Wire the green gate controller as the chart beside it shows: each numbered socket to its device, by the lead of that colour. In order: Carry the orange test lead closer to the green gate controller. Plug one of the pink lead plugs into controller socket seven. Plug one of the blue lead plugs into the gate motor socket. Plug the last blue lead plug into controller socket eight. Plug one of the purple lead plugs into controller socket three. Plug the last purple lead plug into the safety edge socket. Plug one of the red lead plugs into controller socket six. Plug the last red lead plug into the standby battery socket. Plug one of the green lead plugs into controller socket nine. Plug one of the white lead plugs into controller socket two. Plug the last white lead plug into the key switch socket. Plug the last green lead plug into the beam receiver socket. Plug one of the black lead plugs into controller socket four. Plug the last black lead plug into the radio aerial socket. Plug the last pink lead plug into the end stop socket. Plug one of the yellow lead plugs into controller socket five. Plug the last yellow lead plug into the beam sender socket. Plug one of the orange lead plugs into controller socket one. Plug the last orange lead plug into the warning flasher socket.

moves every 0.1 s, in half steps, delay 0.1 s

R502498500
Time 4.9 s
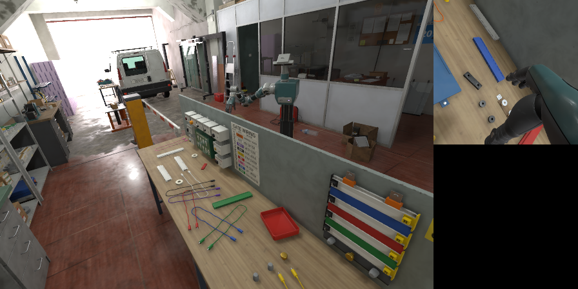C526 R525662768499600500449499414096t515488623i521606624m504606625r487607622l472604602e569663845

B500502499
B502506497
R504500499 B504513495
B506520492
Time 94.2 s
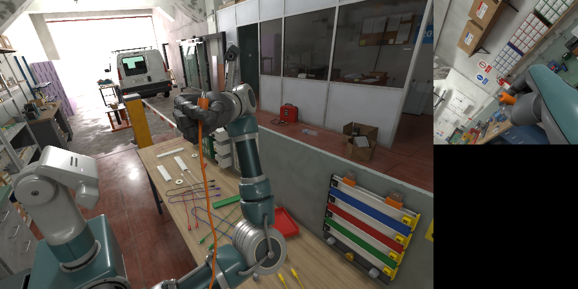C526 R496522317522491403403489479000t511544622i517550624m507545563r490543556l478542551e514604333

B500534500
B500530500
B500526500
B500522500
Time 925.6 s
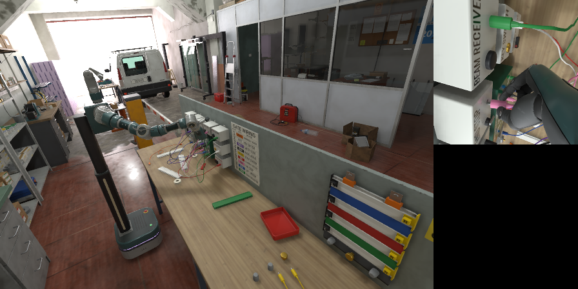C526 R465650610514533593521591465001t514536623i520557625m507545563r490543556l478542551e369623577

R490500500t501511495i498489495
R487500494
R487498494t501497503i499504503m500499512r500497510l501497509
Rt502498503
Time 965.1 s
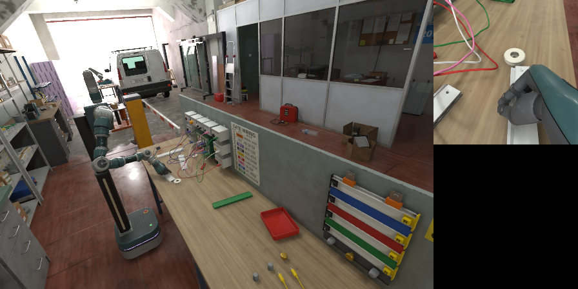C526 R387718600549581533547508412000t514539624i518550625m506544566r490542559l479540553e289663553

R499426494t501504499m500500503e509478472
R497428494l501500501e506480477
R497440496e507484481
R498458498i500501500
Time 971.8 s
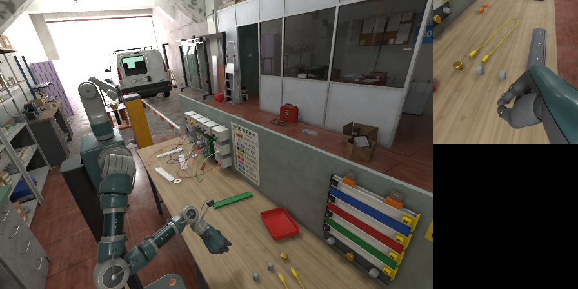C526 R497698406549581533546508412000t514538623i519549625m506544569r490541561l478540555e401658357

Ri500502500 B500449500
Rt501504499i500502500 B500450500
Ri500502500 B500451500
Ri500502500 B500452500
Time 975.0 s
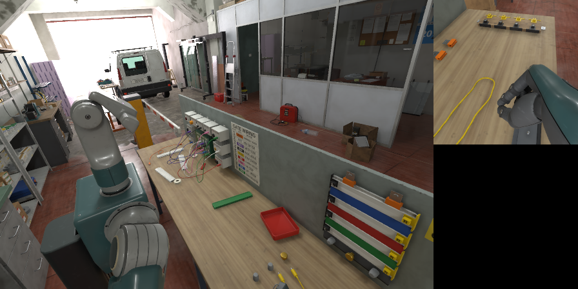C526 R546698321549581533546508412000t514538623i519549625m506544569r490541561l478540555e451658270

R504498520500488500500t500503499i500503501
R511498541500474498500t500496500i500509502m500500502r500500501l501500501
R521500563498460498500t500488500i499517502m500500504r500499503l501499503
R524500579498450498500t500485501i498519501m500500505e556482484
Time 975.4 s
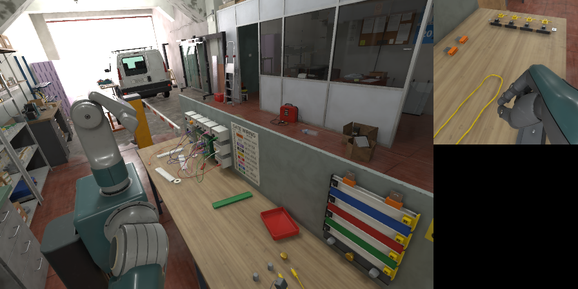C526 R547698327545581539557508418000t514537623i519552626m506543570r490541562l479540556e453657269

R528500586498446498500t501490500i498514499m500500504r500499503l500499502e566476484
R528500586500444498500t501496500i498506499r500500502l500500502e569476490
R527506585500444498500t501500500i498501499e570478496
R525512583500444498500r500501501e573478501
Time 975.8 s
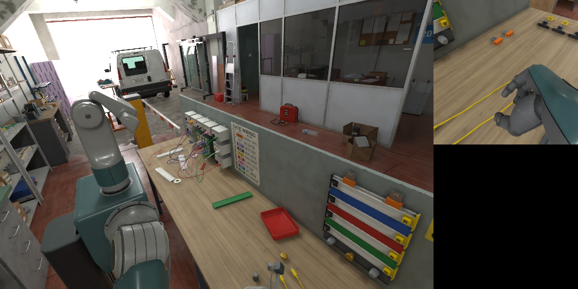C526 R553699345528581552584506445016t514525624i516569626m506543574r490540565l479539559e466654267

R525518583500444498500t500501501i499499500e574478507
R525524581500444498500e578480515
R524530579502444498500t500501500e579480520
R526532575502446500500
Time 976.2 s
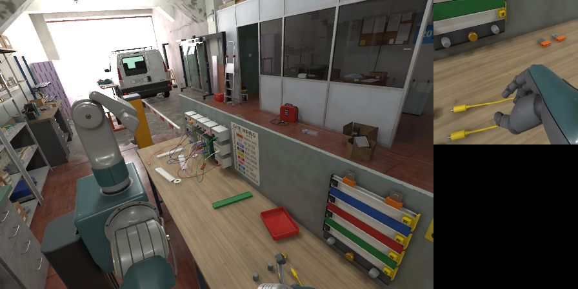C526 R557703362507581558598504482015t515525624i515568626m506543574r490540566l479539559e481651270

R524530567500452500500t500501500
R518524558500458498500
R511518541500470498500
R507510525500482500500
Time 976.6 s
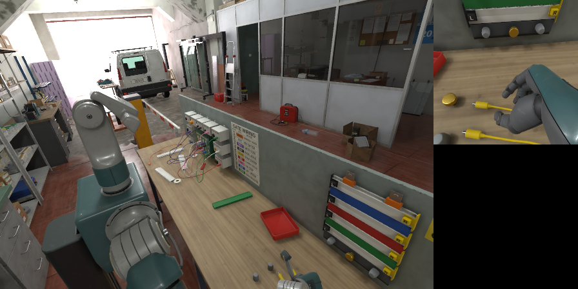C526 R562709375488581557599504515014t515526624i515568626m506543574r490540566l479539559e497647277

R500504512500490500500
hold
hold
Rt500501500
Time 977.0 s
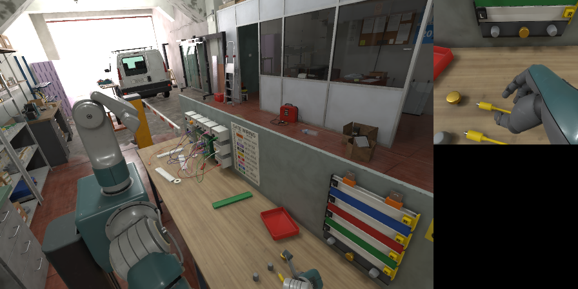C526 R562710377485581556598504521014t515527624i515568626m506543574r490540566l479539559e501645279

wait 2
R497510515502498498500
R497522529502494498500
R497534541500490498500
R500540545500490498500
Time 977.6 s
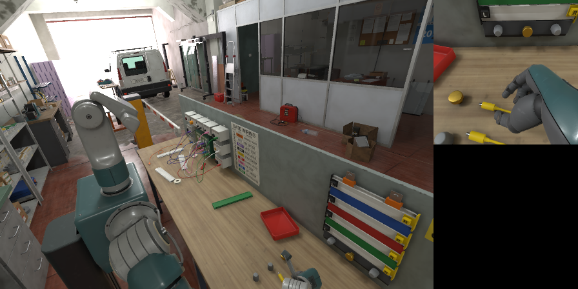C526 R562713380484581557597503523013t515527624i515568626m506543574r490540566l479539559e502647282

R496542533
R495534515
R494522503
R496512501
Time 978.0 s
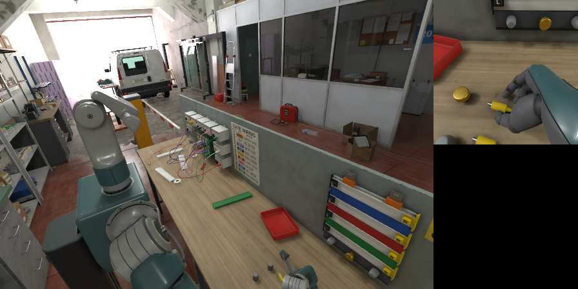C526 R562721386482581556596502528013t515527624i515568626m506543574r490540566l479539559e504651289

hold
hold
R496502501500500500500i499499500
Ri499499499
Ri499499499
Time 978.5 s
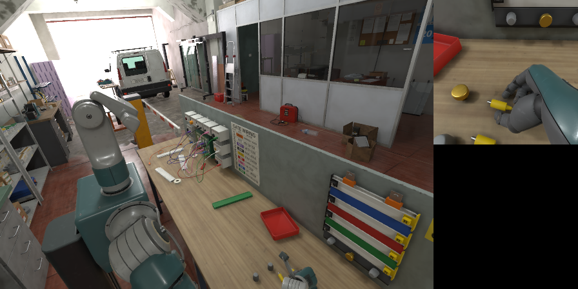C526 R562722386483581556596502527013t515527624i515567626m506543574r490540566l479539559e503652290

Rt500503500i500496500
Rt500505500
Rt500505500
Rt500505500i500494500
Rt500504500i500494500
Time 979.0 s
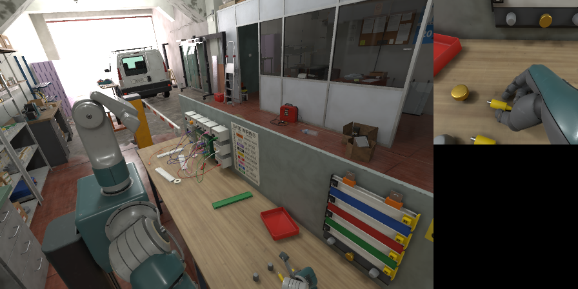C526 R562722386483581556596501527007t515531624i515565626m506543574r490540566l479539559e503652290

Rt500504500i501493500
Rt500505500i501492500
Rt500503499i501494498
Rt501508497i502490496m500500498r500500498l500501498
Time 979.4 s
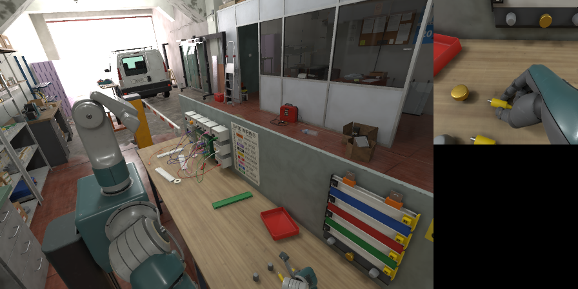C526 R562722386483581556596501527002t515534625i516561627m506543574r490540566l479539559e503652290

Rt501512495i502487494m500500497r500500497l501500497
Rm500500497l501500497
Rt501511496m500500497r500500497l501500497
Rm500500497r500500497
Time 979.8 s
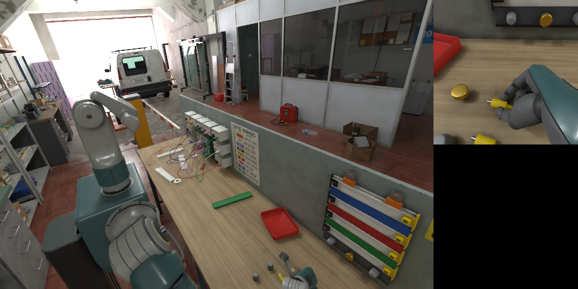C526 R562723386483581556596502527001t515535624i516559626m506544572r490540563l479539557e503652290

Rm500500497l500500498
Rm500500497r500500497l500500498
R496496499t502514496i502487496m500500497l500500498
R497474492t502515495i502486495m500500497r499501497l500501498
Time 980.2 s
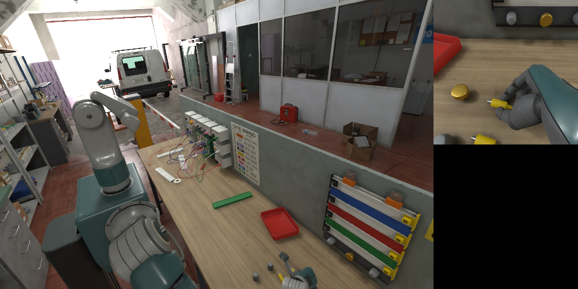C526 R562723386482581556596502527002t515534624i516559626m506544568r491540560l479539554e503652290

R500444486502502498500t502513496i502488496m500500497
R503416469509508492500t501508498i501492498m500500497l500501499
R502402455516514485500t501507498i501493498m500501498r500501499l500501499
R501404447520518478500t501508498r500502499l500501500
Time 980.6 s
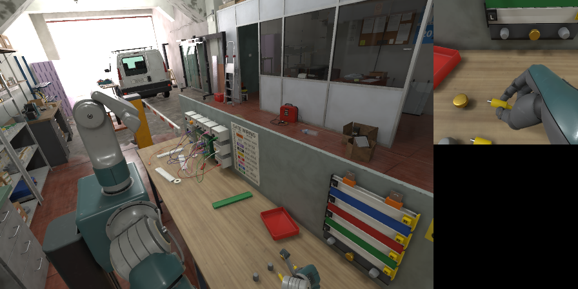C526 R563710381487579560597498524002t515534624i516559626m507544564r490541557l479540552e502649283

R501412447524520473500t501510497i501491497l500501500
R503416449525524471500t502511497i502489497
R505416446527526469500t502513496i502488496l500500499
R506412440531528466500t502514496i502487496m500500499
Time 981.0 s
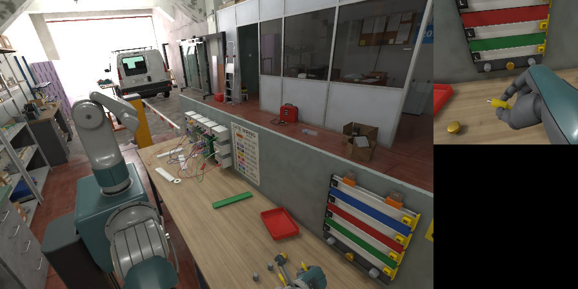C526 R565691371512568572597477507002t515535624i516559626m507545564r490543557l478542552e485652273

R506408434532528464500t502515495i502485494r500500499
R508406432532530464500
R508406432530530464500
R507406436531530466500t502514495i502486495
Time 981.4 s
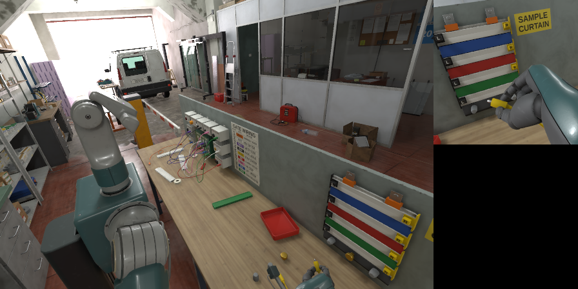C526 R568671357541545579587455481002t515535624i516559626m507545563r490543556l478541551e461663276

R507402440531526470500
R506398444530522474500
R507394446529516479500
R506392452526510485500
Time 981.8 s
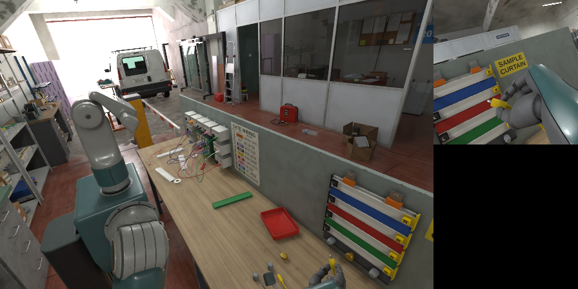C526 R570649345561518577572446456002t515535624i516559626m507545563r490543556l478541551e449671288

R506388456523506490500t502513496i502488496
R505386459523504494500t501508498i501492498
R503386461522502496500t501507498i501494498m500500501r500500501l501500501
R502386463522500496500e542484474
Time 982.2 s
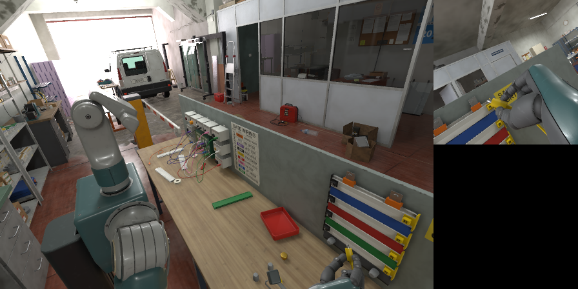C526 R572625335564501577567450444002t515534624i516559626m507545563r490543556l478541551e452671289

R502384463521500494500i501493498m500500502e550482471
R502384465519500495500r500500501l500500501e555482478
R501382469520500496500e560482485
R497380482518498497500
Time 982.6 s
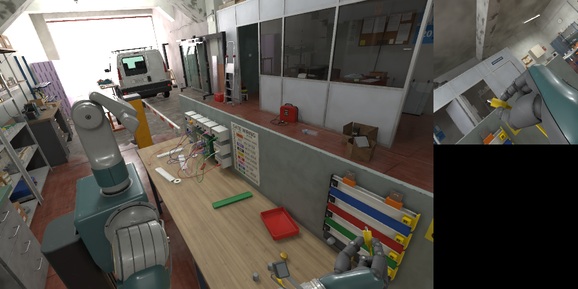C526 R573601327564488576565457438002t515535624i516560626m507545564r490543557l478541552e462668284

R493380495516498497500
R486380511512498498500
R482380522508496499500e594456491
R480380534506494499500e597442487
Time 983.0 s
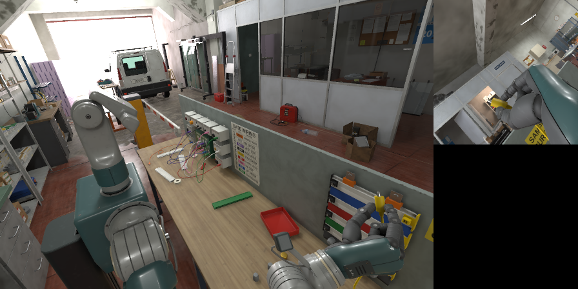C526 R571576326562479575566463435002t515535624i516560626m507545565r490543558l478541552e479663283

R476384539506494499500t501509497i501491497e599430488
R474386545506496499500t501507498i501493498r500500499e598420493
R470388550506494499500t501508498i501492498
R467392557506492501500t501507498i501493498
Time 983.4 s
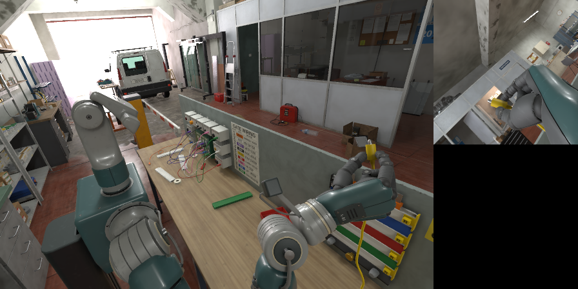C526 R567552335559476577569465436002t515535624i516559626m507545565r490543557l478541552e500649282

R464400561506492501500t501509498i501491498
R464412559506492499500t502510497i502490497m500500499l500500499
R467426555506492499500t502511496i502488496e553424521
R473446543504494499500t502513496i502487495r500501499
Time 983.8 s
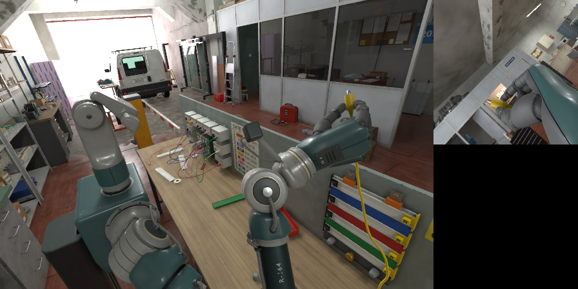C526 R561532347555472579572469439002t515535624i516559626m507545564r490543557l478541552e517628284

R479464530504496499500t501508497i501492497m500500499
R488482514t501507498i501494498
R493492505m500500501r500499501l501500501
hold
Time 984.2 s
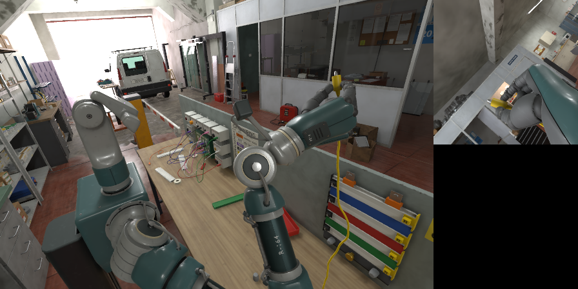C526 R558526352553471579574470439002t516534624i516559626m507545563r490543556l478541551e524620289

hold
hold
hold
R494498503
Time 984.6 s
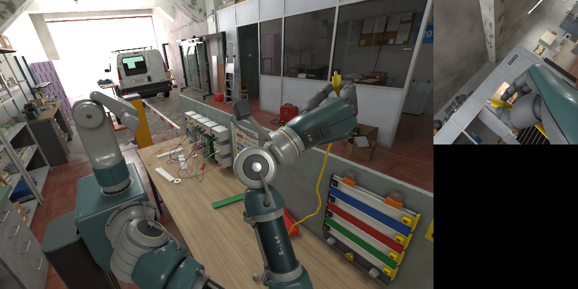C526 R558526351553471579574470440002t516534624i516559626m507545564r490542557l479541552e524620289

hold
hold
hold
hold
